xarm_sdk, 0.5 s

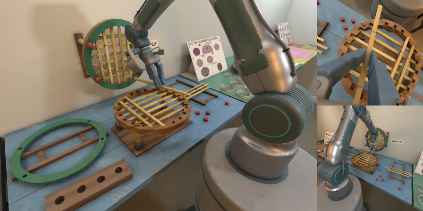R 477 63 192, -48 -17 -86, -36 93 2, 12. Base. Camera -91 427 516, 71 -45 -54, -53 -85 0
arm.set_servo_cartesian([476.7, 63.4, 191.5, 179.0, -30.5, -158.1])
arm.set_gripper_position(109)
base.move(0.0, 0.0, 0.0)

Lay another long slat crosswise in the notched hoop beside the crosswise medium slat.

arm.set_servo_cartesian([438.5, 147.7, 156.1, 178.4, -30.7, -172.6])
arm.set_gripper_position(0)
base.move(0.1, -0.1, 0.0)
